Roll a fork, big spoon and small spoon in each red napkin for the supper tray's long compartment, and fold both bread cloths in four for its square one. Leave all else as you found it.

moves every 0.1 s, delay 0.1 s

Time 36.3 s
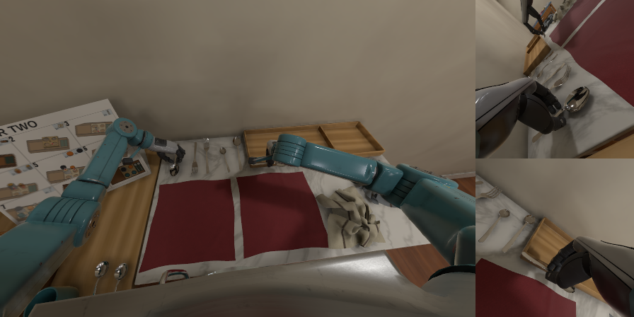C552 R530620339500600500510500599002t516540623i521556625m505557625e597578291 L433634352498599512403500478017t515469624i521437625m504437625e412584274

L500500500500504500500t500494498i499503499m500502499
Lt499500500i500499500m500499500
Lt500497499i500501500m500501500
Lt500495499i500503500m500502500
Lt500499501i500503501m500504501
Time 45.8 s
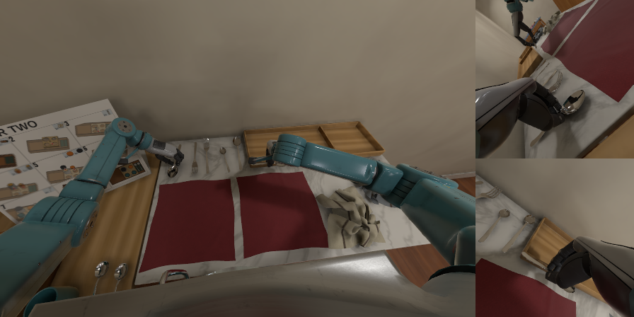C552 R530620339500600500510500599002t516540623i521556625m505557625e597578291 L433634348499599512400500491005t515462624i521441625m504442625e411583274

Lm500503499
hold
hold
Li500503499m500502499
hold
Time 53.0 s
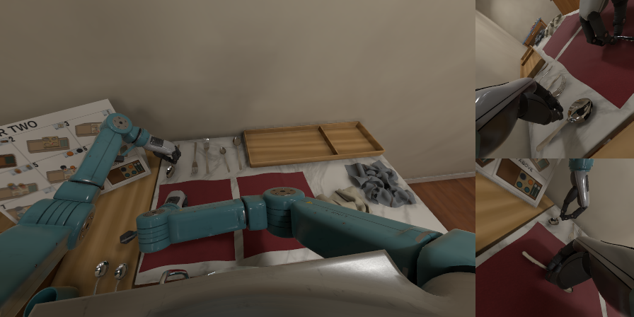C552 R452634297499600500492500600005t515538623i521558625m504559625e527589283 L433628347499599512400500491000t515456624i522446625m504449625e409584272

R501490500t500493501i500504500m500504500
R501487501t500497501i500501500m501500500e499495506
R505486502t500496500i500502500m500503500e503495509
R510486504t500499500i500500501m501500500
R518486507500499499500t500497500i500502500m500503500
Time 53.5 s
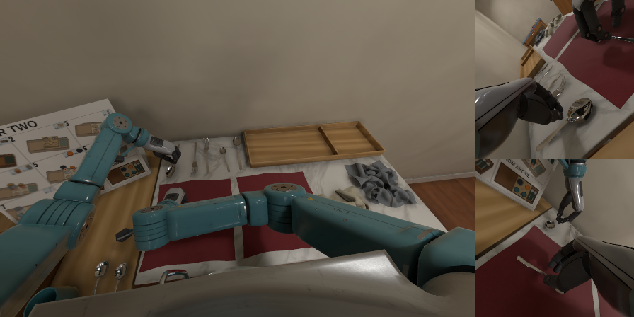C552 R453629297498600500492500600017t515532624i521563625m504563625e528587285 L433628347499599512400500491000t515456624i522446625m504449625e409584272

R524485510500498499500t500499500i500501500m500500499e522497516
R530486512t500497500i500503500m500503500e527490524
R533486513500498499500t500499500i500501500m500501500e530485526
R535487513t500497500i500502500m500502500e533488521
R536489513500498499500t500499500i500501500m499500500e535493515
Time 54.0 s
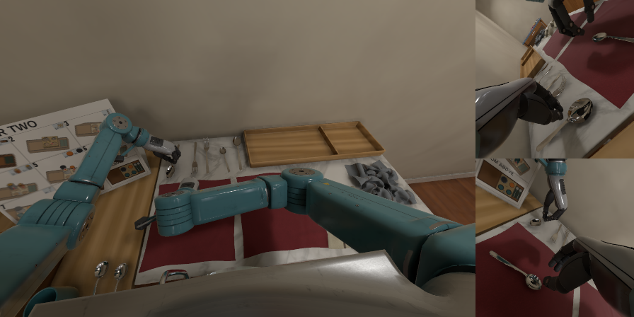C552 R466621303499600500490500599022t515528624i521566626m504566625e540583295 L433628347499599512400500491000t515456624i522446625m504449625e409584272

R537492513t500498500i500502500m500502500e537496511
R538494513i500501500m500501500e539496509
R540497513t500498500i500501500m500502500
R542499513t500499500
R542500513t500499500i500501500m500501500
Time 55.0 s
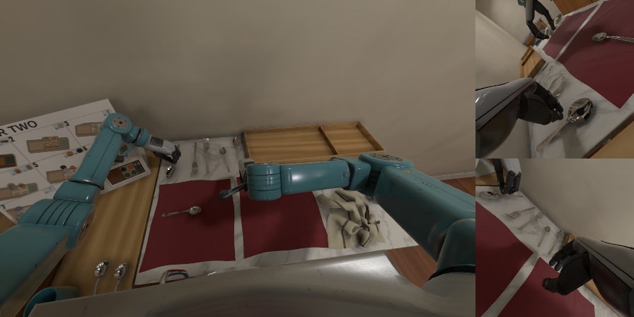C552 R509617317500600500488499599028t515525624i521568626m504568625e585576299 L433628347499599512400500491000t515456624i522446625m504449625e409584272

R539500512t501499500
R535500511
R527500508
R518500505
R509500503
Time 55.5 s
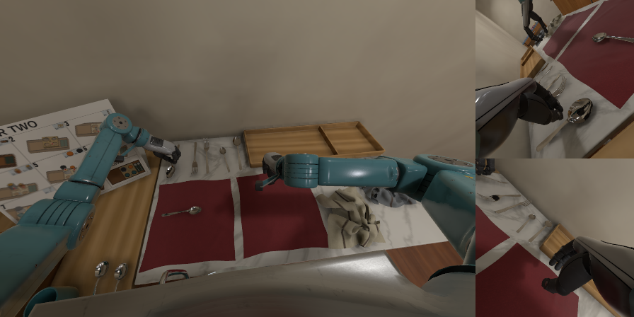C552 R528617323500600500488500599030t515525624i521569626m504569625e604569292 L433628347499599512400500491000t515456624i522446625m504449625e409584272

hold
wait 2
Lt501497499
L499501500t500500499i499501500m500499500
L498502500t500507500i500497500m500494500
L497502501t500504500i500499500m500496500
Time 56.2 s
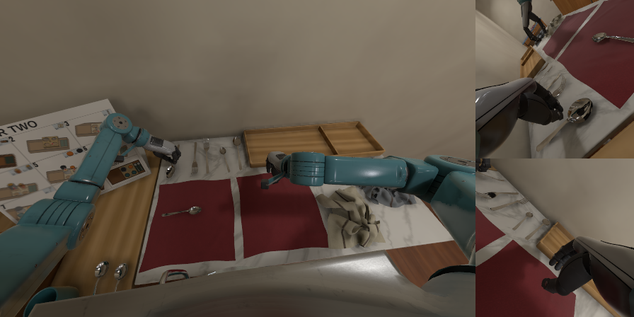C552 R530617324500600500488500599030t515524624i521569626m504569625e607568290 L433629347499599512400500491000t515457624i521446625m504449625e409584272

L497502501500501500500t500509500i500494500m500492500
L497502501t500503500i500498500m500497500
L498502500t500507500i500493500m500493500
L497502500t500502500i500498500m500498500
L497503500t500506500i500494500m500495500
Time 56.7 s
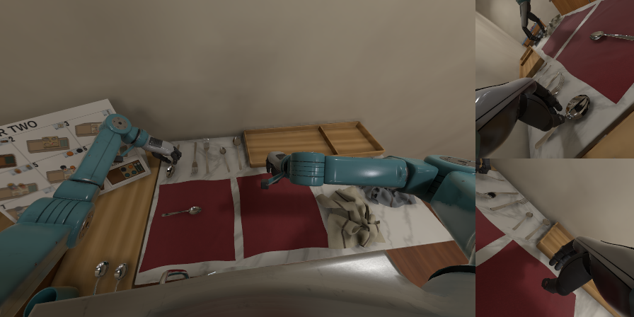C552 R530617324500600500488500599030t515524624i521569626m504569625e607568290 L431630347499599512400500492009t515465624i521441625m504441625e409583273

L498504501
L500505501i500497500m500497500
L500507500
L500508500
L500507500
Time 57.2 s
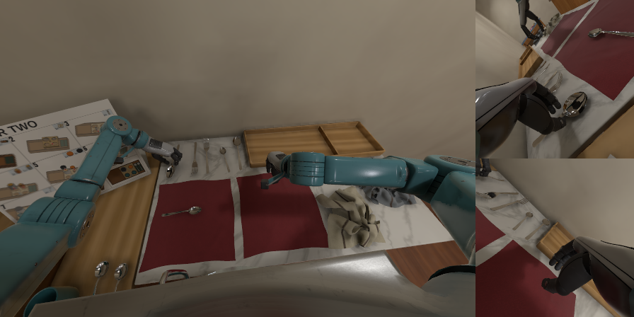C552 R530617324500600500488500599030t515524624i521569626m504569625e607568290 L431632347499599512400500492019t515470624i521436625m504436625e409583273

L500505500
L500504500
hold
hold
hold
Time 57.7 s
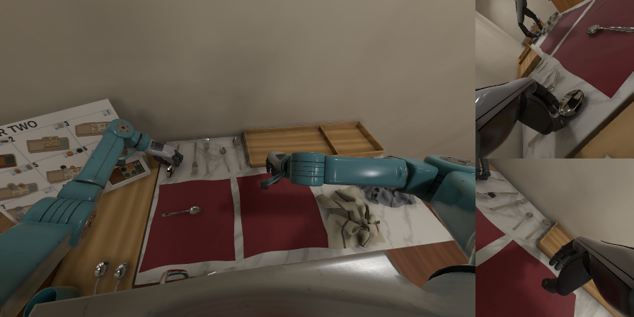C552 R530617324500600500488500599030t515524624i521569626m504569625e607568290 L431635347499599512400500492020t515470624i521436625m504436625e410583273

Lt501498500i500501500m500501500
Lt501494499i500504499m500502500
Lt500499500i500502500m500501500
Lt500497499i500502499m500501499
Lt500500501i500500501m500502500
Lt500499500i499500500m500501500
Lt500496499i500502499m500501500
Lt500499500i500501500
Lt500497499i500503500m500501500
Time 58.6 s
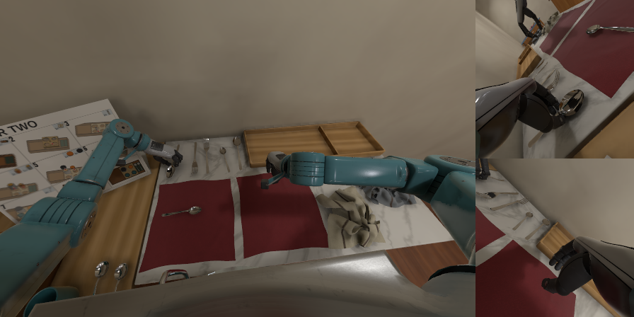C552 R530617324500600500488500599030t515524624i521569626m504569625e607568290 L431635347499599512400500492011t515465624i521440624m504439625e410583273

Lt500501501i500499501
Lm500499500
Lt500497500i500502500m500501500
L500500500500501500500t500501500i500501500m500499500
Lt500496499i500503499m500502500
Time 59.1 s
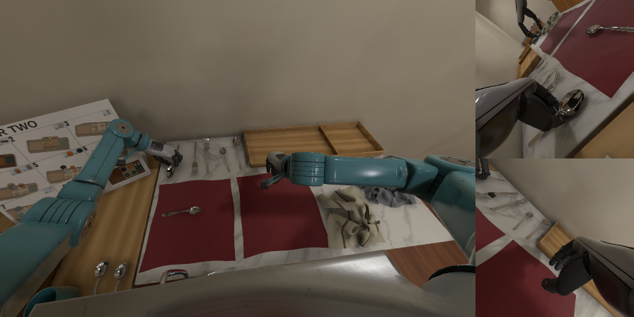C552 R530617324500600500488500599030t515524624i521569626m504569625e607568290 L431635347499599512400500492009t515464624i521441625m504439625e410583273

Lt500493498i500505498m500503499
Lt501492497
Lt500497499i500502500m500501500
Lt500501500
Lt500502501i500499501
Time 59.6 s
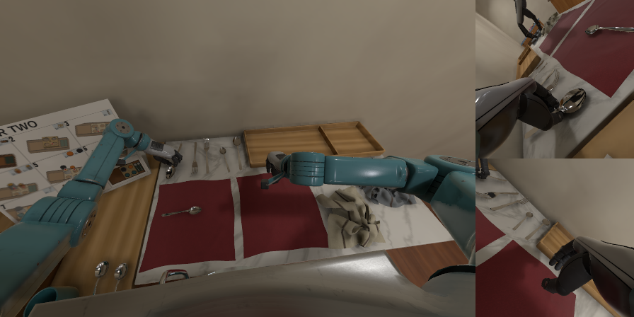C552 R530617324500600500488500599030t515524624i521569626m504569625e607568290 L431635347499599512400500493001t516459622i521445624m504442624e410583273

Lt500501501
Lt500501501
hold
Lt500499500i500501500m500501500
hold
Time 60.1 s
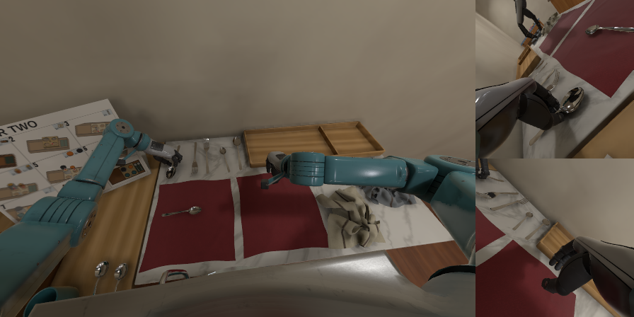C552 R530617324500600500488500599030t515524624i521569626m504569625e607568290 L431635347499599512400500493004t515461624i521444625m504441625e410583273

hold
L500499500m500501500
L500498500t500498500
L500497499i500502500
L500495499t500498499i500502499
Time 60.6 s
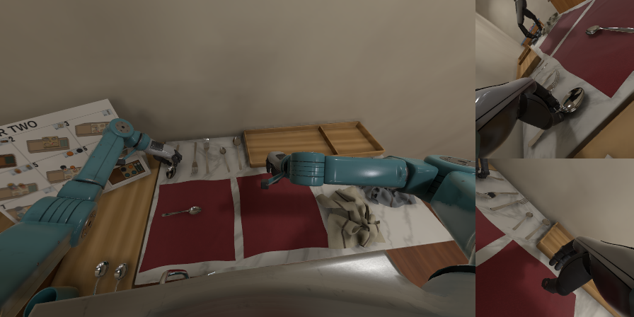C552 R530617324500600500488500599030t515524624i521569626m504569625e607568290 L431634347499599512400500493003t516460624i521444625m504442625e410583273

L500494499t500497499i500503499m500502500
L500494500
L501494499
L501494499
L501494498
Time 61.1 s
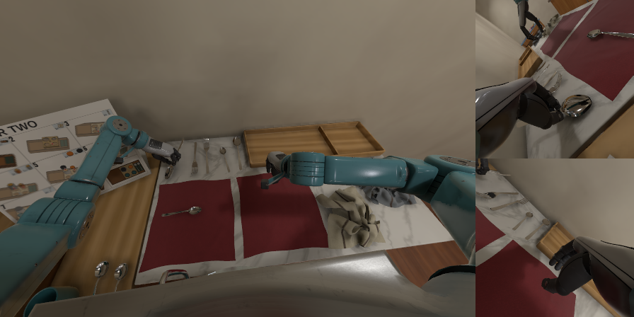C552 R530617324500600500488500599030t515524624i521569626m504569625e607568290 L431631347499599512400500493000t515459623i521446625m504444625e409583273

L501494497t500498500
L501495498
L501497499t500497499i500502499m500501499
hold
Lt500497499i500503500
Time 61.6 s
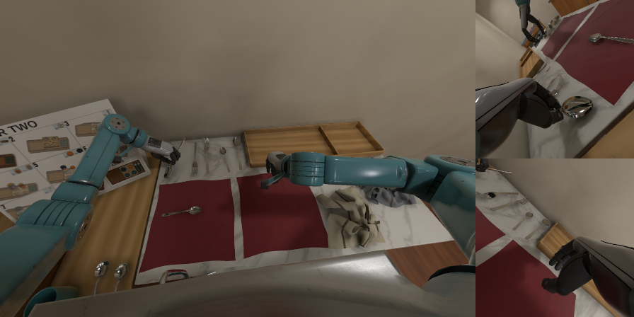C552 R530617324500600500488500599030t515524624i521569626m504569625e607568290 L431629346499599512400500493000t515458623i521446624m504445624e408584272

Lm500501500
Li499503499
Lt500504501i500498500m500503501
L500499499
L500497499m500504501
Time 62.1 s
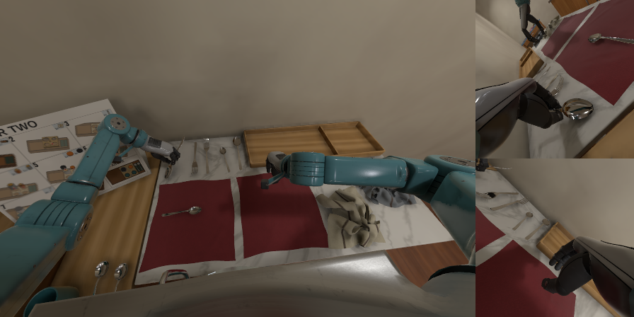C552 R530617324500600500488500599030t515524624i521569626m504569625e607568290 L431629346499599512400500493000t515459624i521445625m504447625e408584272

L501495499t501498500i500502500m500499500
L501493498t501493498i499505499m500500499
L501493498t501490497i499507498m500500498
L501493498t500495498i500504498m500500499
L501492498t500499500i500501500
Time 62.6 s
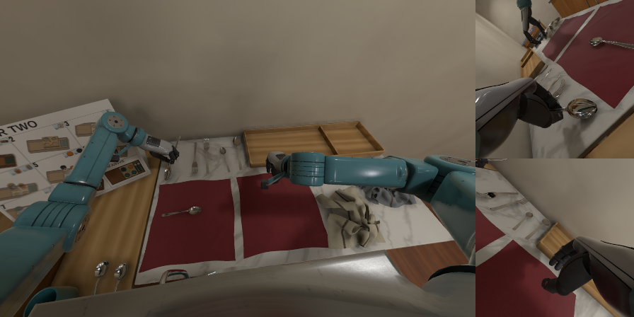C552 R530617324500600500488500599030t515524624i521569626m504569625e607568290 L432625345499599513400500493000t515457623i521447625m504448624e407584271

L501492498i500501500m500499501
L501492498
L501492498
L501492498
L501493498m500501500
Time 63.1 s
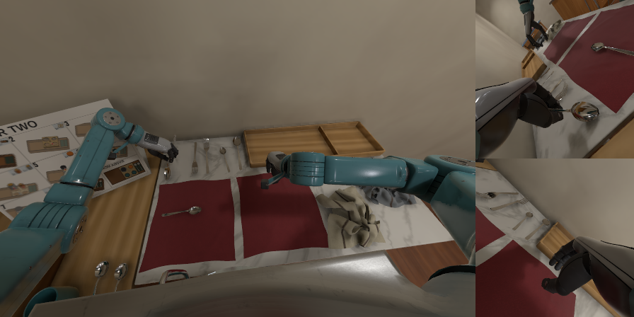C552 R530617324500600500488500599030t515524624i521569626m504569625e607568290 L432622344499599512400500493000t515458624i521446625m504447625e406584271

L501495499
L501497499
L500498500t501498499i500502499
hold
hold
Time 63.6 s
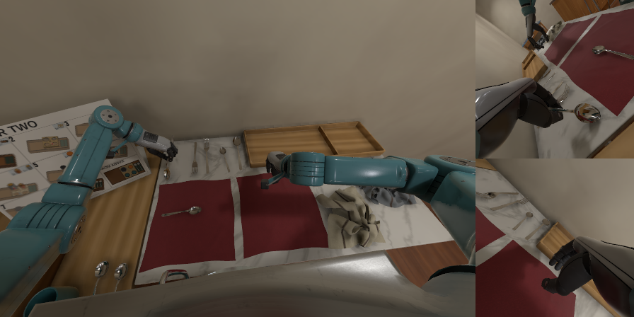C552 R530617324500600500488500599030t515524624i521569626m504569625e607568290 L433620343499599512400500493000t515458623i521447625m504448625e406583270

hold
L500502501
L500504502
L500506504
L499508505
L499509506
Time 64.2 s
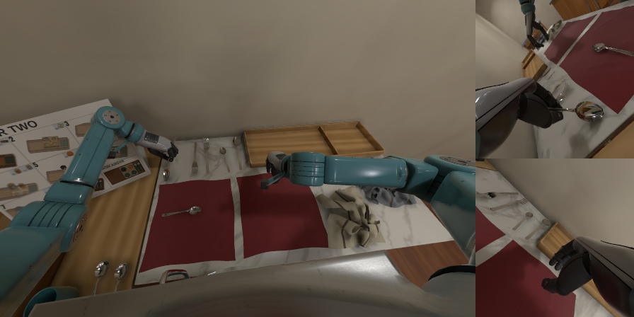C552 R530617324500600500488500599030t515524624i521569626m504569625e607568290 L432622345500599512400500493000t515457623i521447625m504448625e407583271

L499509506
L499509506
L499509506
L499509505t500497500
L499509504501501501500
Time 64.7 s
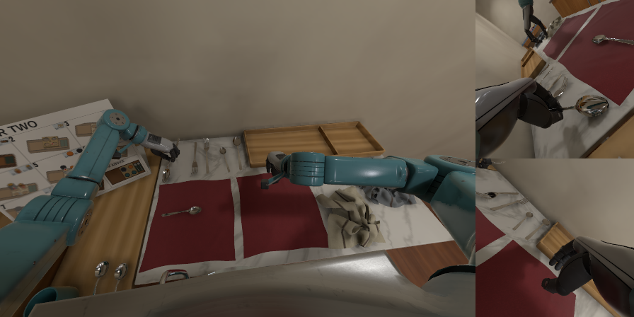C552 R530617324500600500488500599030t515524624i521569626m504569625e607568290 L432627348500599512400500493000t515457623i521447625m504448625e409582274

L499509503i500503499
L499509503501501500500t501497499m500501500
L499509503
L499509503500501500500
L499509503500501500500t501496499i499504499
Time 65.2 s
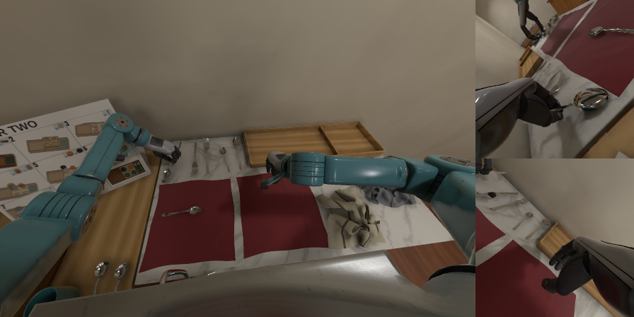C552 R530617324500600500488500599030t515524624i521569626m504569625e607568290 L431631350499599513400500495000t515457624i522447625m504448625e411581275

L499507502501501500500
L500504501t501499499i499502499m500499499
Lt500504500i500498500m500497500
Lt500507500i500496500m500495500
L499500500t500506501
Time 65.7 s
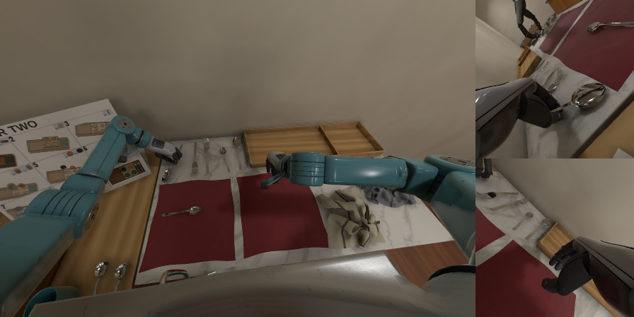C552 R530617324500600500488500599030t515524624i521569626m504569625e607568290 L431634350500599514400500496000t515459624i521446625m504446625e412581277

hold
Lt500503500i500497500m500497500
L500500500t500503500i500497500m500497500
Li500497500
hold
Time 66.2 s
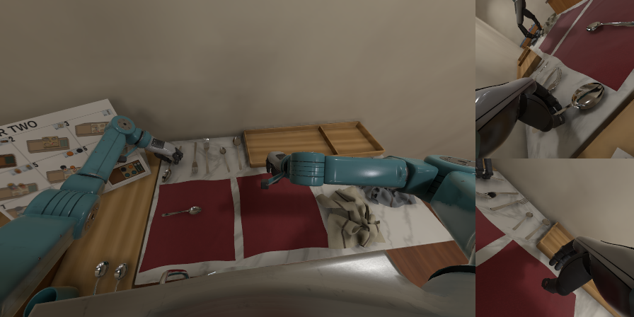C552 R530617324500600500488500599030t515524624i521569626m504569625e607568290 L431634350500599514400500496010t515466624i521441625m504441625e412581277

Lt501503500i500497500m500497500
Li500497500
L500500499
Lt500501500
Lt500503500i500497500m500497500
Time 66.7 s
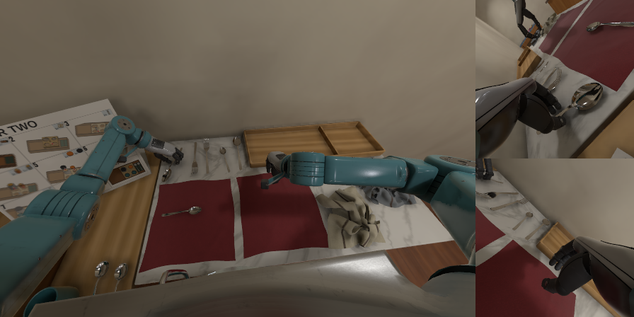C552 R530617324500600500488500599030t515524624i521569626m504569625e607568290 L431634350499599514400500496016t515469624i521437625m504437625e412581276

L500499499
L500497498t500503500
L500495497t500504500i500496500m500496500
L500494496t500503500i500497500m500497500
L500494495t500505500i500495500m500495500
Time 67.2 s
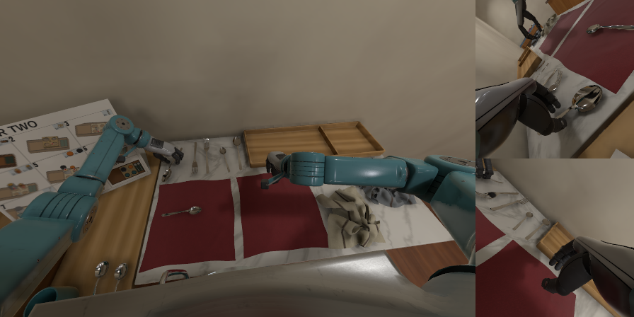C552 R530617324500600500488500599030t515524624i521569626m504569625e607568290 L431632349499599514400500496025t515473624i521433625m504433625e411582275

L500494495t500503500i500498500m500498500
L500493495t500505500i500495500m500495500
L500493495t500503500i500498500m500498500
L500494495t500506500i500494500m500494500
L500494496t500502500i500498500m500498500
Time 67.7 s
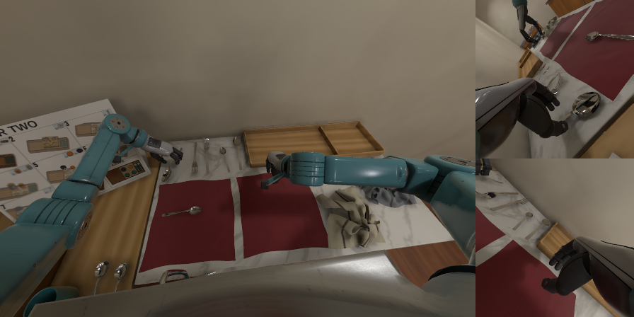C552 R530617324500600500488500599030t515524624i521569626m504569625e607568290 L431629346499599514400500496036t515478624i521428625m504428625e409583273

L500495497t500505500i500495500m500495500
L500496498i500497500
hold
hold
hold
L500501498499501500500t500499500
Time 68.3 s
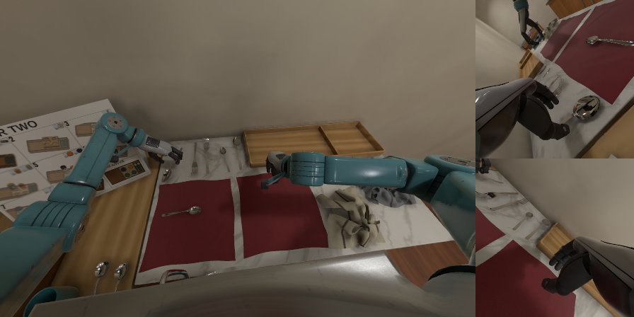C552 R530617324500600500488500599030t515524624i521569626m504569625e607568290 L431627345499599514400500496046t515484624i521423625m504422625e407584271

L500501496499502500500t500497500i500502500m500503500
L501501492498504500500t501496500i500501500m501501500
L501502489497505500500t501493500i500504500m501502500
L501503488497506500500t500496500i500504500m500504500
L500503487497506500500t500496500i500505500m500505500
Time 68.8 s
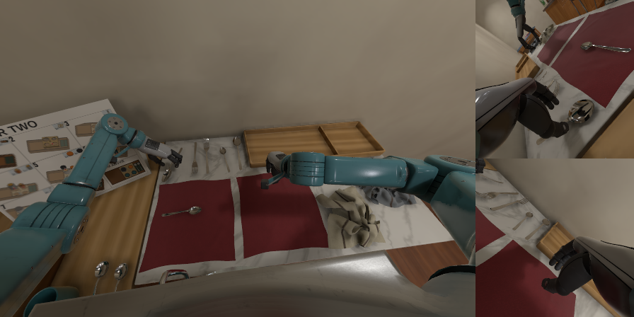C552 R530617324500600500488500599030t515524624i521569626m504569625e607568290 L431628341500599511400500502039t515479624i521425625m504424625e407584271

L500503487497506500500i500504500m500505500
L501503487497506501500t500497500i500504500m500505500
L501503489497505501500t500499500i500501500m499500500
L500504492498504500500t500495499i500503500m500501500
L500505495t499500500i500499500
